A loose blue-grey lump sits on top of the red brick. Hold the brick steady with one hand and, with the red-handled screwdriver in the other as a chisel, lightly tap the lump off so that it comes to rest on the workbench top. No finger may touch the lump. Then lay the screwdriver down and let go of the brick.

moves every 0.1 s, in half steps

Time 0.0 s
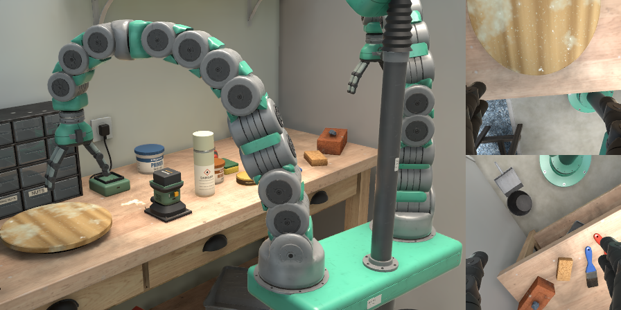C518 R614588703500600500404500473126t500425646i512574647m488574647e610514640 L400619579500600500581500558126t500575645i512426647m488426647e460532569

hold
R491504503t500506500i500494500m500494500
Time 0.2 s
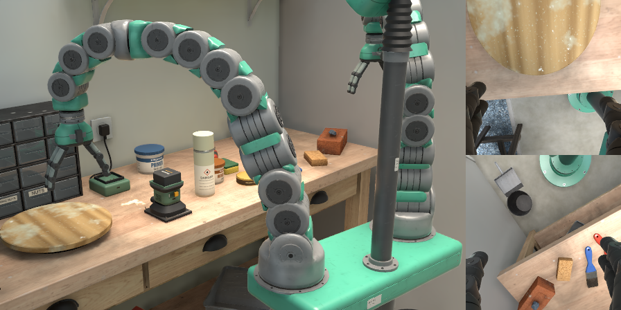C518 R614588703500600500404500474126t500425646i512573647m488573647e610514640 L399619579500600500581500558126t500575645i512426647m488426647e460532569

R478510510t500512500i500489500m500489500
R456520519503502501500t500511500i500489500m500489500
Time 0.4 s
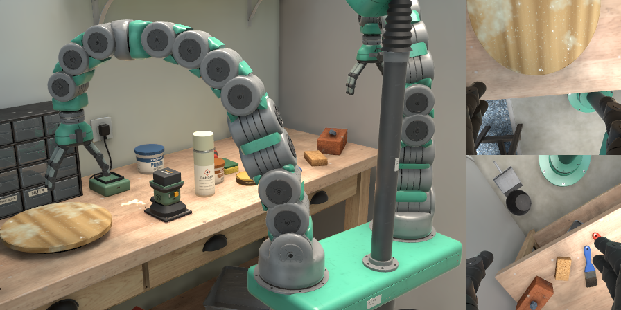C518 R611589704500600500404500474114t500434646i512565647m488565647e609514641 L399619579500600500581500558126t500575645i512426647m488426647e460532569

R432530529507504502500t500509499i500490499m500490499
R413538538507506502500t500507500i500489500m500489500
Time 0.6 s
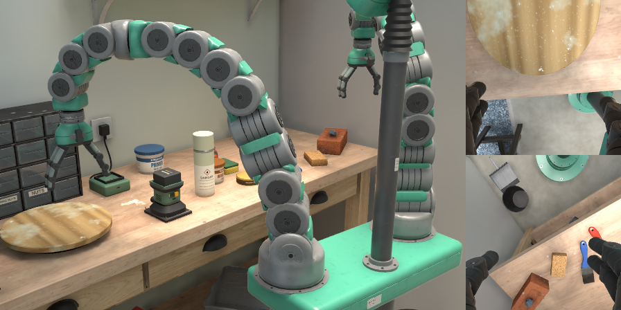C518 R602593708500600503403500476102t500439646i512559647m488559647e605516643 L399619579500600500581500558126t500575645i512426647m488426647e460532569

R403540543509506503500t500506500i500489500m500489500
R395544546512508504500t500506500i500488500m500488500e433528520
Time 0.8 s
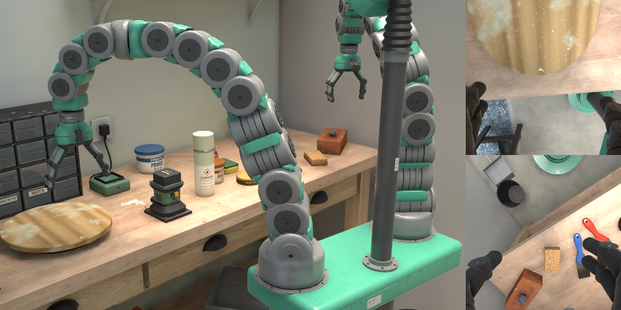C518 R591597713499600506402500478092t500443646i512552647m488552647e598518646 L399619579500600500581500558126t500575645i512426647m488426647e460532569

R394546544512508504500t500506500i500489500m500489500
R395544546514508504500t500507500i500490500m500490500
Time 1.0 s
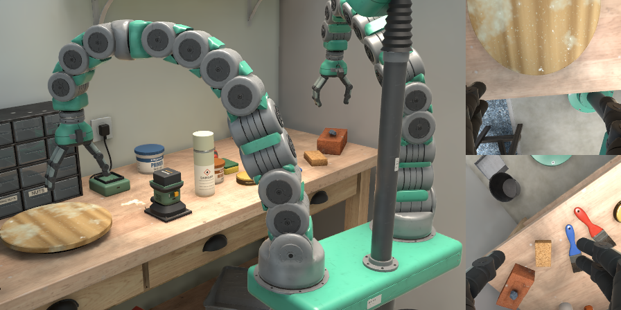C518 R580603718499600510402500481081t500447646i512545647m488545647e591522648 L399619579500600500581500558126t500575645i512426647m488426647e460532569

R393544545515508506500t500508500i500495500m500495500
R393544546516510505500t500509500i500497500m500497500
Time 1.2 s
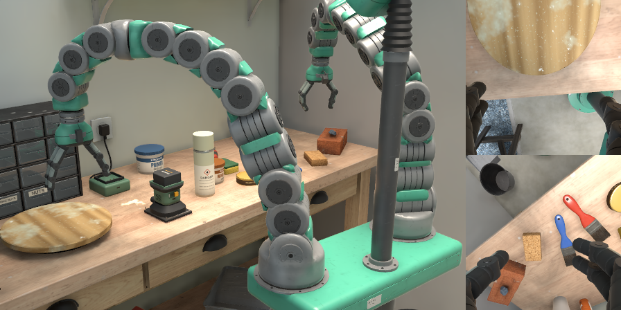C518 R569607723498599515401500484073t500452646i512542647m488542647e584525651 L399619579500600500581500558126t500575645i512426647m488426647e460532569

R393546546516510505500t500505500i500499500m500499500
R393546546516510505500t500504499i500493499m500493499
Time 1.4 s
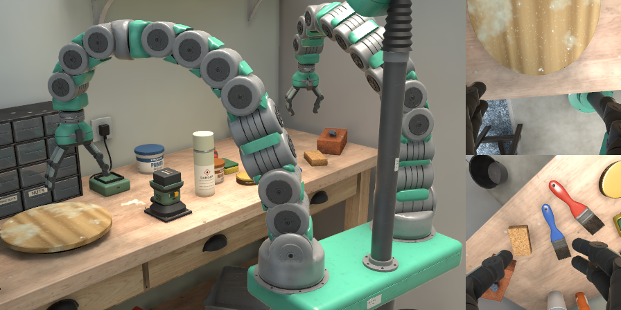C518 R557612728498598520401500488069t500455646i512541647m488541647e576530653 L399619579500600500581500558126t500575645i512426647m488426647e460532569

R394544544515510506500t500499500i500499500m500499500e432548517
R395546546515508506500t500501500i500499500m500499500
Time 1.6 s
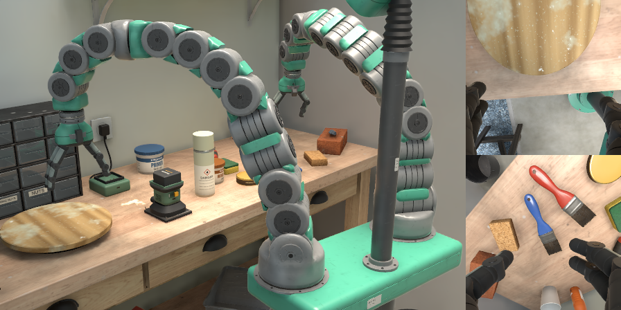C518 R546617733497597525400499492066t500456646i512538647m488538647e569535655 L399619579500600500581500558126t500575645i512426647m488426647e460532569

R396548548515508506500t500503500i500502500m500502500
R395546546515508506500
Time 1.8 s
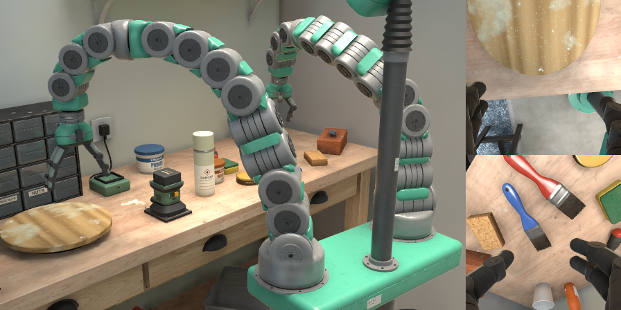C518 R535622738497595530400498495065t500457646i512539647m488539647e562540659 L399619579500600500581500558126t500575645i512426647m488426647e460532569

R393548546515508506500
R393550546513508506500
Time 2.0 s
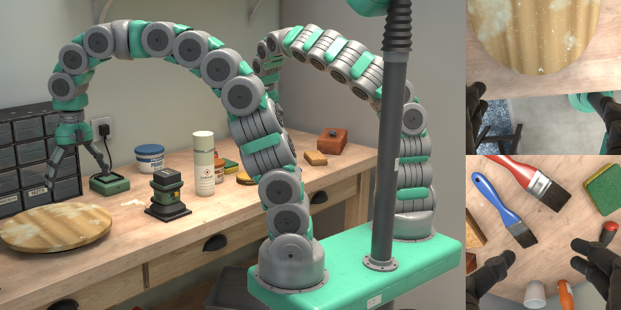C518 R523627743497594534400497498064t500459645i512540646m488540646e555547663 L399619579500600500581500558126t500575645i512426647m488426647e460532569

R395546546511506507500
R406544542508504504500
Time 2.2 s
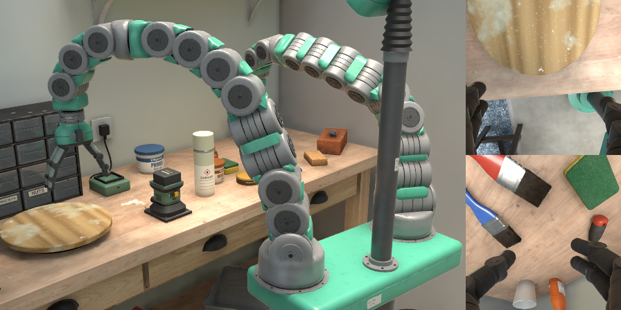C518 R513632747497593537400496501064t500459645i512540646m488540646e550553668 L399619579500600500581500558126t500575645i512426647m488426647e460532569

R424538536505502503500
R432534531
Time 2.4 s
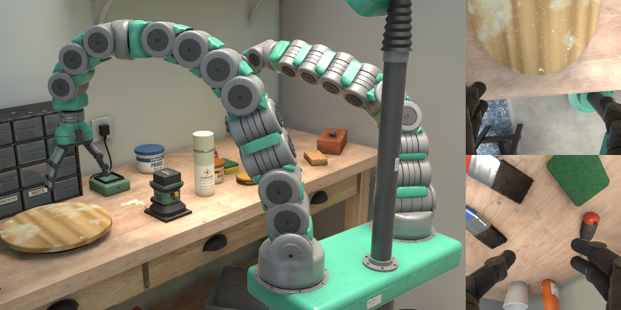C518 R505636751497592538400496501064t500459645i512540646m488540646e547559675 L399619579500600500581500558126t500575645i512426647m488426647e460532569

R434532531503500503500
R438530529e478540554
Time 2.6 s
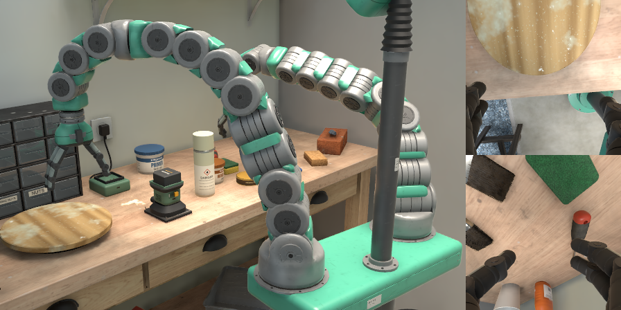C518 R498639754497592539400496502064t500459645i512540646m488540646e546565682 L399619579500600500581500558126t500575645i512426647m488426647e460532569

R441532530e467532547
R441536530e463538546
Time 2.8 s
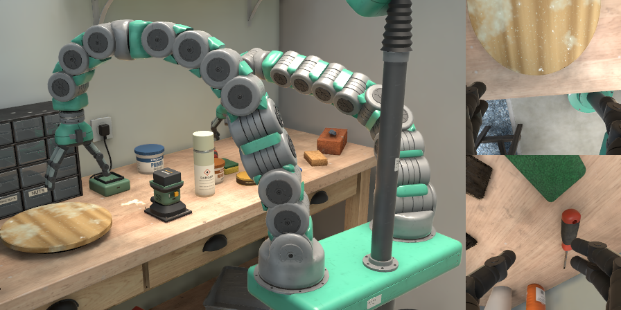C518 R492643757497592539400496502064t500459645i512540646m488540646e542569687 L399619579500600500581500558126t500575645i512426647m488426647e460532569

R437542534e455548547
R436546534e451552542
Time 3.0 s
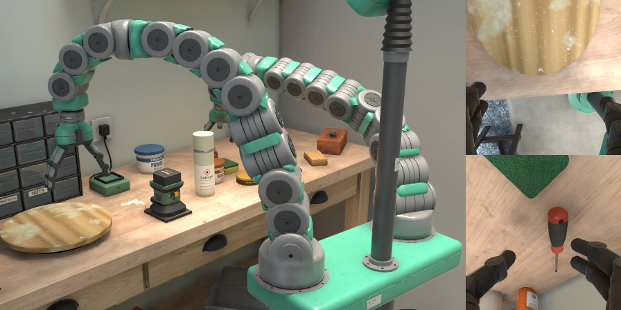C518 R484648761496592539400495501064t500459645i512540646m488540646e538574693 L399619579500600500581500558126t500575645i512426647m488426647e460532569

R456548527e461548530
R477536518
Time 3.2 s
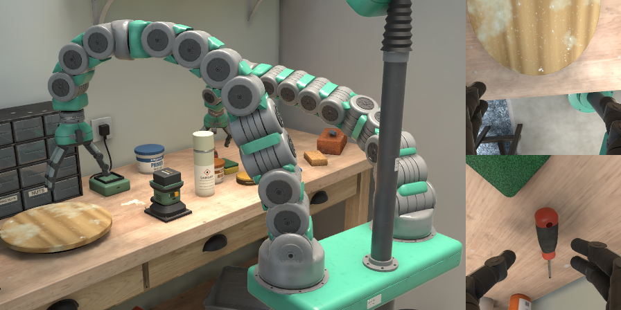C518 R481652763496592539400495501064t500459645i512540646m488540646e533580697 L400619579500600500581500558126t500575645i512426647m488426647e460532569

R491516510
L500500500
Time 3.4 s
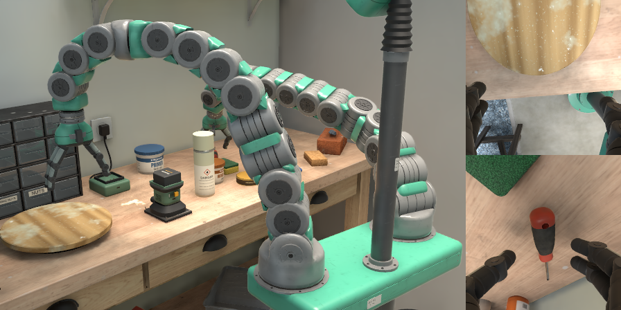C518 R479654764496592539400495501064t500459645i512540646m488540646e532583698 L399619579500600500581500558126t500575645i512426647m488426647e460532569

R502500499
hold
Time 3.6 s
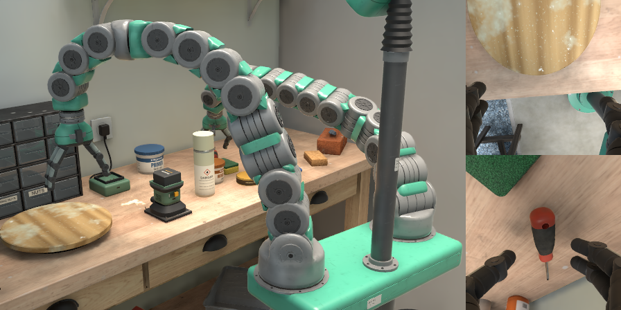C518 R480654764496592539400495501064t500459645i512540646m488540646e532583698 L399619579500600500581500558126t500575645i512426647m488426647e460532569

L500500500
hold
R499508503t500505500i500495500m500495500
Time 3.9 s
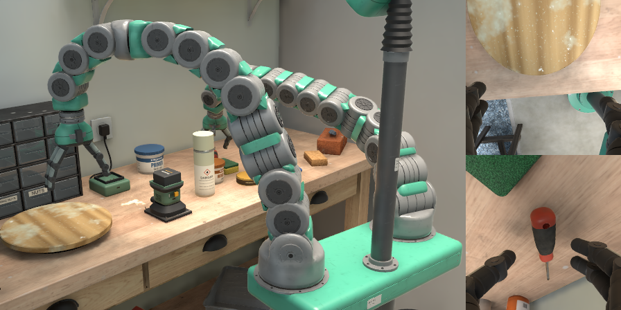C518 R480654764496592539400495501064t500459645i512540646m488540646e532582698 L399619579500600500581500558126t500575645i512426647m488426647e460532569

R497522505
R498536507t500505500i500495500m500495500
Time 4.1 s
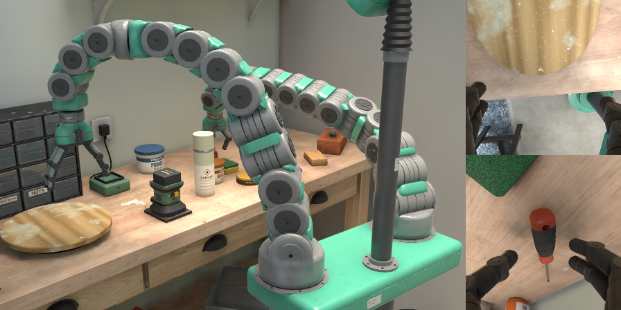C518 R479656764496592539400495501057t500462645i512537646m488537646e532584698 L399619579500600500581500558126t500575645i512426647m488426647e460532569

R499542509t500505500i500495500m500495500
R497536509t500505500i500495500m500495500
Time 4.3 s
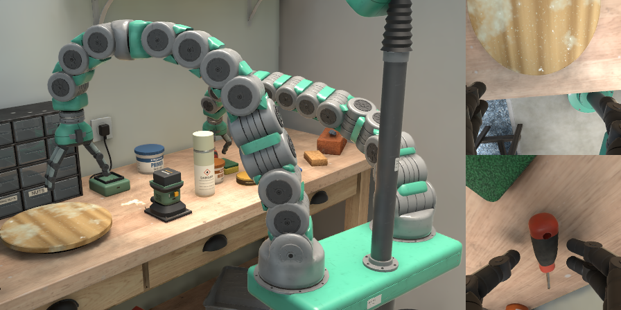C518 R480661765496592539400495501053t500465646i512534646m488534646e531587699 L399619579500600500581500558126t500575645i512426647m488426647e460532569

R496526508501498502500t500505500i500495500m500495500
R497516505t500505500i500495500m500495500
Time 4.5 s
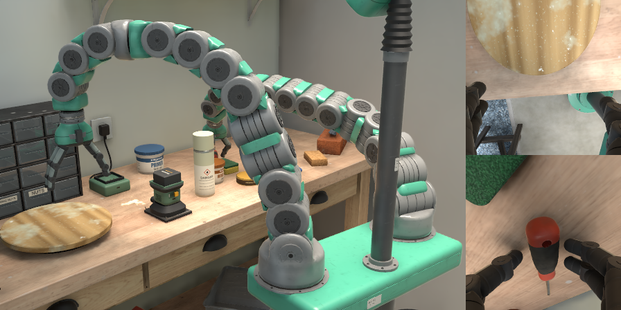C518 R479664766496592539400495501046t500468646i512531647m488531647e531589700 L399619579500600500581500558126t500575645i512426647m488426647e460532569

Rt500505500i500495500m500495500
Rt500505500i500495500m500495500
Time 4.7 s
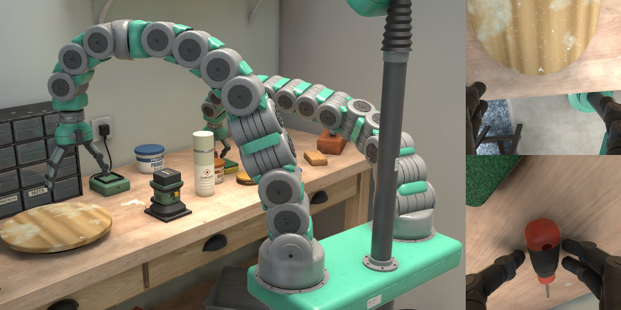C518 R479665766495592539400495500041t500471646i512528647m488528647e531589701 L399619579500600500581500558126t500575645i512426647m488426647e460532569

Rt500505500i500495500m500495500
Rt500505500i500495500m500495500
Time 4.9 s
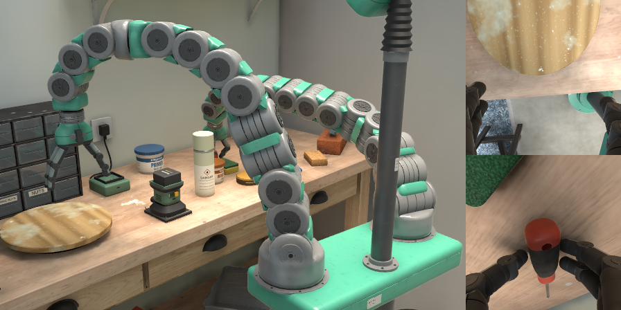C518 R479665766495592539400495500035t500474646i512525647m488525647e531589700 L399619579500600500581500558126t500575645i512426647m488426647e460532569

Rt500505500i500495500m500495500
Rt500502500i500495500m500499500
Rt500505498i500497499m500497499
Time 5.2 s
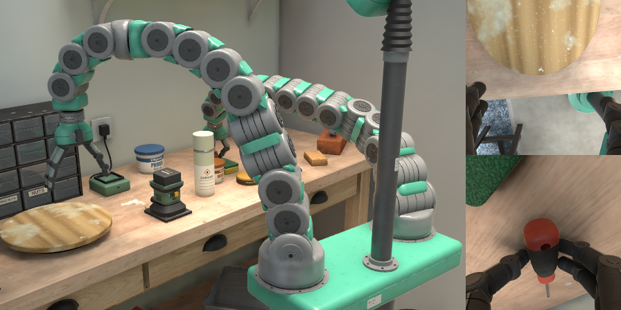C518 R479665766495592539400495500030t500476646i512522647m488524647e531589700 L399619579500600500581500558126t500575645i512426647m488426647e460532569

Rt500515495i500490497m500489497
R502492499t500524490i500483494m500481494 L509498503t500496500i500503500m500503500
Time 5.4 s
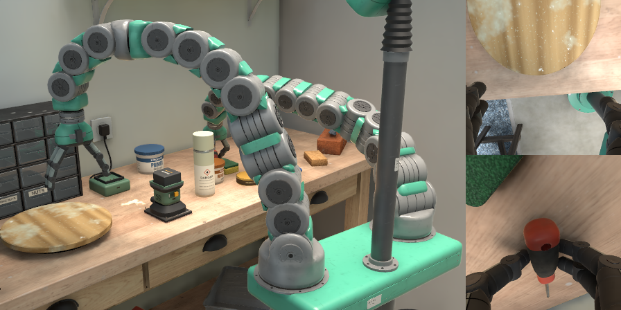C518 R479665766495592539400495500028t500478645i512522647m488523646e531589700 L400619579500600500581500558126t500575645i512426647m488426647e460532569

R506476498t500526488i500480492m500479492 L527498510t500492503i500506502m500506502
R517452501t500526488i500479492m500479492 L552496523t500499500i500502500m500502500
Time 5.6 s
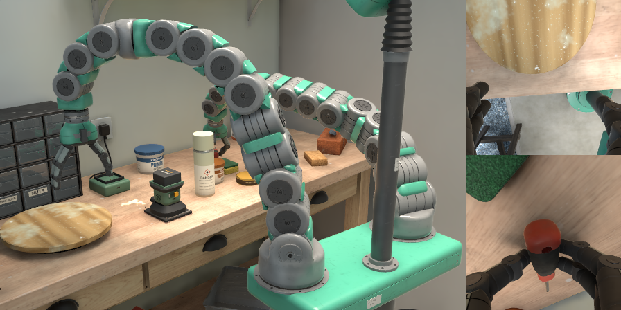C518 R480661766495592539400495500026t500479645i512522646m488522646e532587700 L403619580500600500581500558123t500570647i512430647m488430647e462531569

R535428505 L578494537t500496501i500504501m500504501
R558416508498498501500 L596496548t500486503i500511503m500511503
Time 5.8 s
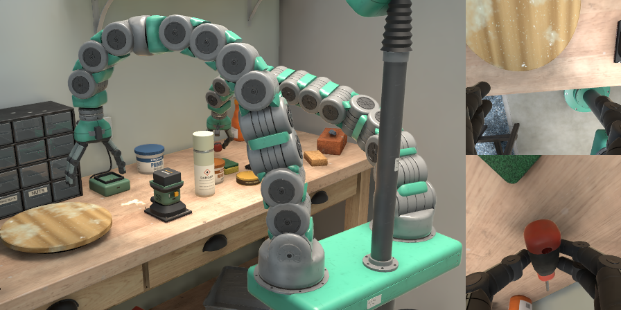C518 R485653767495592539400494500026t500479645i512521646m488522646e534581699 L413618585499600500581500558120t500569647i512431648m488431648e469529572

R578422506496492499500 L601494555t500500499i500501500m500501500
R591426507494486500500 L603496562t500495501i500505501m500505501
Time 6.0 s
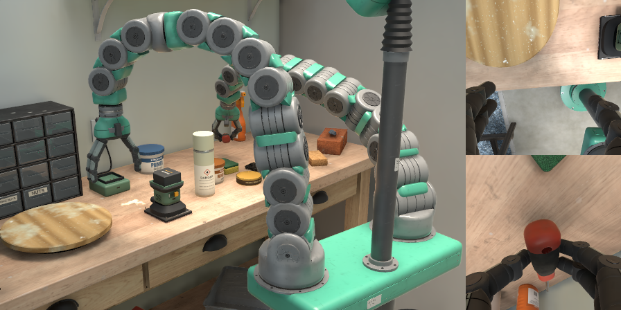C518 R493645768493593537400494496026t500479645i512521646m488522646e540572697 L424618591499600500581501558113t500565648i512435649m488435649e479527576

R605434505492482501500 L606496570t500508497i500494498m500494498
R611440503490478501500 L607500574501502497500i500495498m500495498
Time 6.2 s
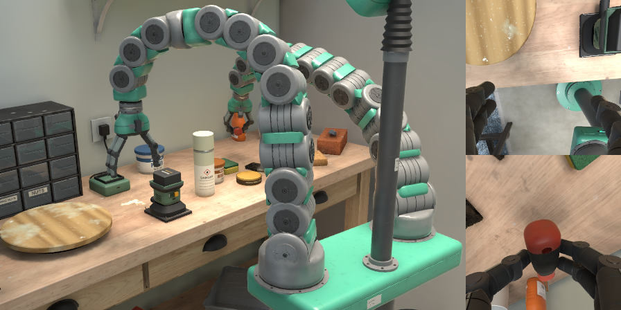C518 R505638768490594534401493489026t500479645i512521646m488522646e548562696 L435618599499600500581501558116t500567647i512434648m488434648e490525580

R616446501488476502500 L606500576506506498500
R620456500488474502500 L606502578508508499500
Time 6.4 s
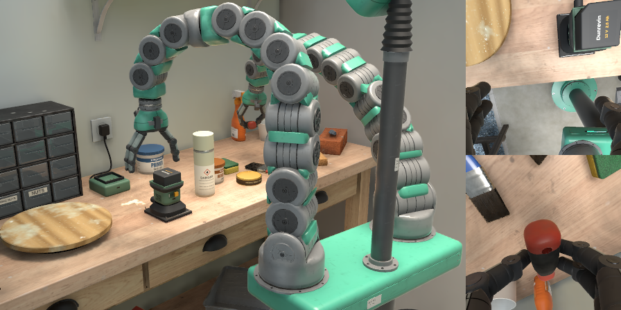C518 R518632768486595528402491480026t500479645i512521646m488522646e558554696 L447618607499600502583500556123t500570646i512431647m488431647e500525583

R622460499488472502500 L605504579508510499500
R623468497485470501500 L601502582510512499500
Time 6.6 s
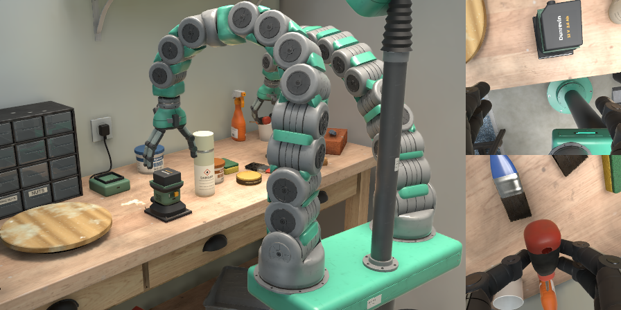C518 R531628767482596522405489470026t500479645i512521646m488522646e570548697 L458618616498600505585499553123t500571645i512430647m488430647e510525586

R621468497485470501500 L602506584510512499500
R624474498485470501500 L600504585513512500500
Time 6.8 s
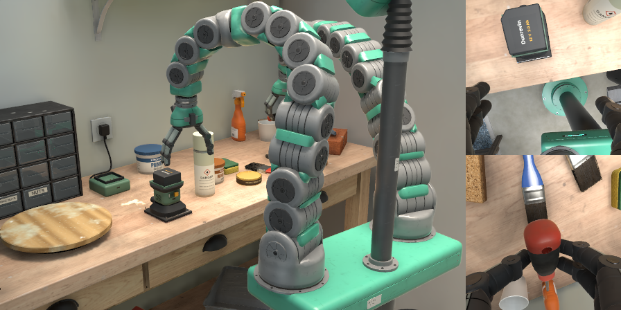C518 R544625767479597515409486460026t500479645i512521646m488522646e581544699 L469619625499600509587497549124t500571645i512430647m488430647e518525588

R628480497485472501500 L599504587513514500500
R626482498488474502500 L597506588513514500500
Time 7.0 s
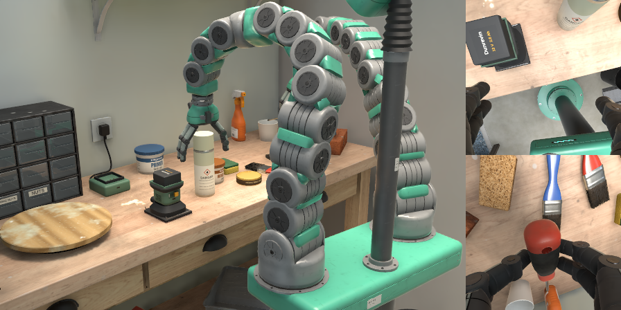C518 R557623766476597508414483452026t500479645i512521646m488522646e592542702 L479619634498599513590495544124t500571645i512430647m488430647e525526589

R628484497487474500500 L594508586515514499500
R628486499487476500500 L594508586515516499500
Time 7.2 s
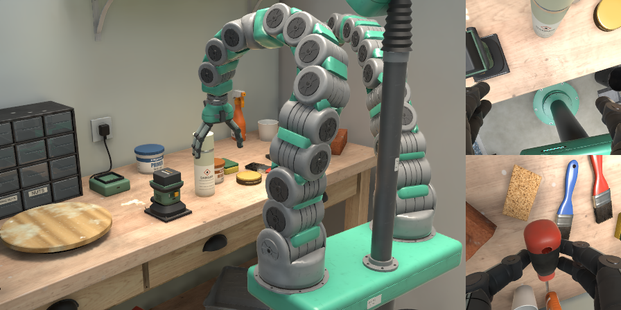C518 R571621765475597501419480444026t500479645i512521646m488522646e602541704 L489620644499598519592494539124t500571645i512430647m488430647e532527590

R630490498489480499500 L594510591515516501500
R632494496492484501500 L592510592515516501500
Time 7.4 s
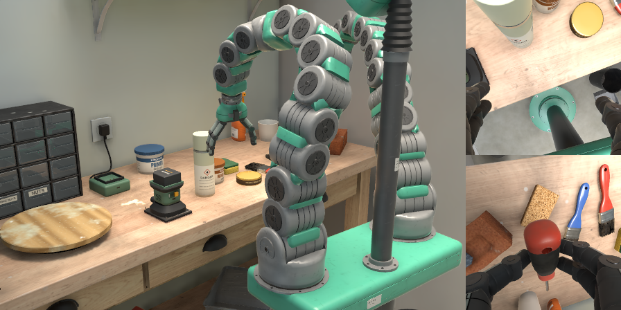C518 R585620764474597497424478439026t500479645i512521646m488522646e612542706 L500621654499597523594493533124t500571645i512430647m488430647e537528592

R632498496 L591510590515518501500
R632500498 L590510592517518501500
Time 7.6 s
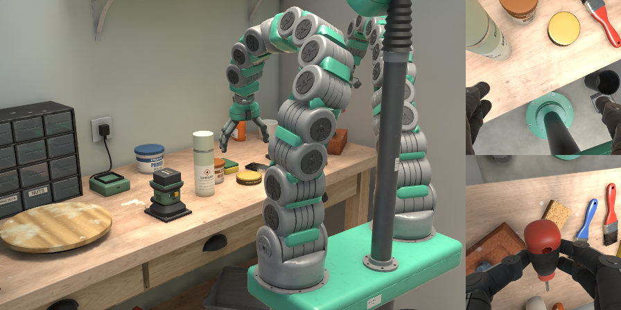C518 R599620764474596495425477438026t500479645i512521646m488522646e621542706 L509622664500596529596492526124t500571645i512430647m488430647e541530595

R631504500499500496500 L591512594517518501500
R627508502 L589512595517518501500
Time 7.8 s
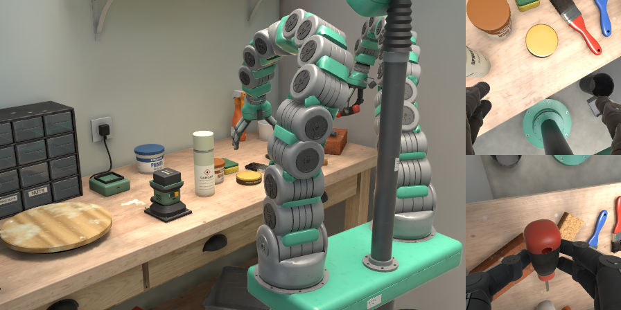C518 R612620763475597495425477438026t500479645i512521646m488522646e629542705 L519623674502594534598491520124t500571645i512430647m488430647e545531598

R628514505499500498500 L587514595517518501500
R622522512 L585514596517518501500
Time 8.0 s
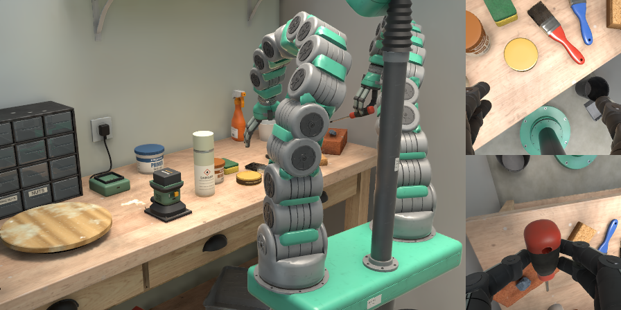C518 R626622764475597495425477438026t500479645i512521646m488522646e637544706 L529624684504592539599491513124t500571645i512430647m488430647e548533602

R604536520 L584512598518518502500
R573542524 L584516598518518502500
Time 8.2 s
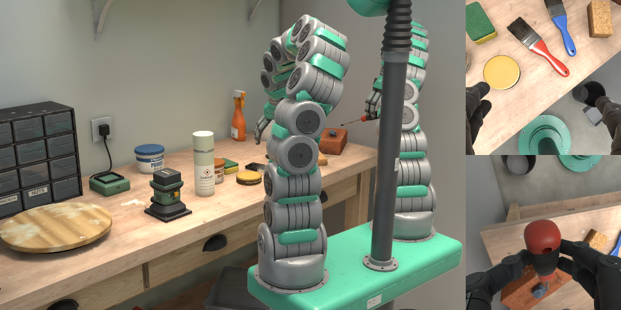C518 R637627766475597494425476438026t500479645i512521646m488522646e644548709 L538626695505590543599491506124t500571645i512430647m488430647e550536608

R534538525 L582516601517516501500
R508528518 L580516600517516501500
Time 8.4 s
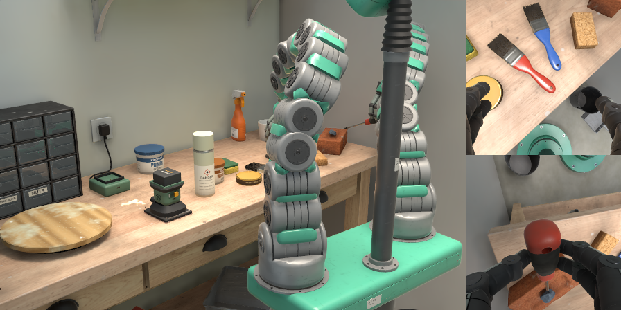C518 R639629768475597494425477438026t500479645i512521646m488522646e646551712 L545627703507588547600491501124t500571645i512430647m488430647e553539614

R499516509 L579518602517518501500
L577516605519516500500
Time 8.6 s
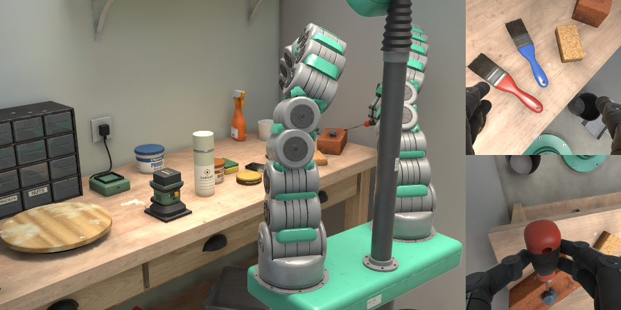C518 R639632770475597494425477438026t500479645i512521646m488522646e646553713 L555629716510585552599493493124t500571645i512430647m488430647e556542621

L577522605517516501500
R500498500 L575518605517516501500
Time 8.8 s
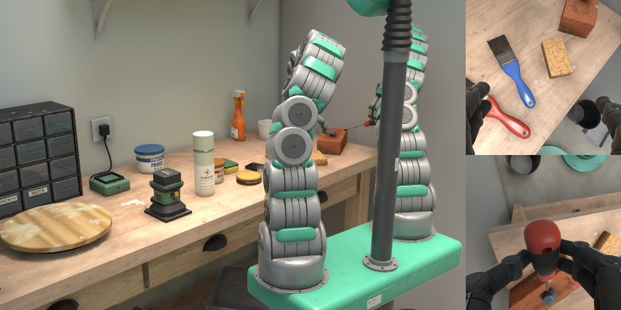C518 R639631770475597494425477438026t500479645i512521646m488522646e645552713 L564631727513582555599494486124t500571645i512430647m488430647e558547629

L572522607515514499500
L570520609515514499500
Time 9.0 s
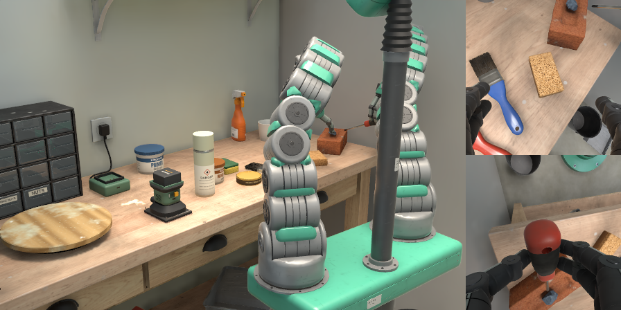C518 R639631770475597494425477438026t500479645i512521646m488522646e645552713 L572633739515580558598495481124t500571645i512430647m488430647e560552637

L567524611515514499500
L562526608515512499500
